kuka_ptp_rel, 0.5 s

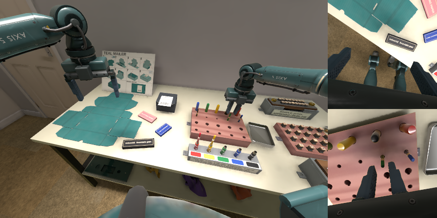R joints 104 60 -118 76 -79 77 -144, 507 -441 111, 0 0 -100, -39 -92 0, 23. L joints 108 30 -92 83 -75 99 -126, 506 139 281, 0 0 -100, 0 -100 0, 110. Torso joints 336. Base. Camera 113 -16 514, 76 -14 -64, -19 -98 0

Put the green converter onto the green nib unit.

R: PTP_REL {A1 -4.85, A2 -1.04, A3 -0.15, A4 -1.71, A5 -0.40, A6 -4.60, A7 -0.50}
